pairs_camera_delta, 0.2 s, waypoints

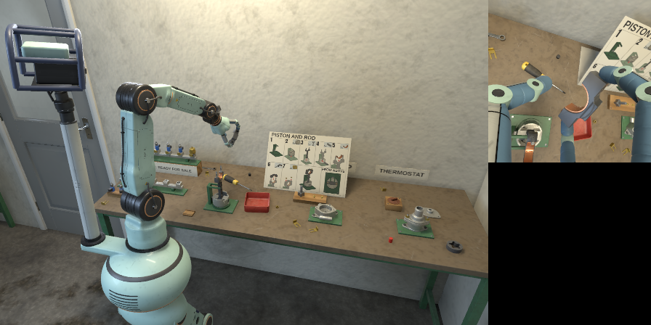R -67 -129 1615, 38 38 84, 85 22 -48, 70, tips 0 -32 146, 44 21 147, -44 21 147. Base. Camera 996, -3 -87 -49

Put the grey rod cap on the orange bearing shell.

position x=+1 y=+0 z=+0 grip=-15 thumb thumb_x=+0 thumb_y=+1 thumb_z=+0 index index_x=-15 index_y=-2 index_z=-2 middle middle_x=+15 middle_y=-2 middle_z=-2 | base forward=-2 left=+20 turn_left=+0.0
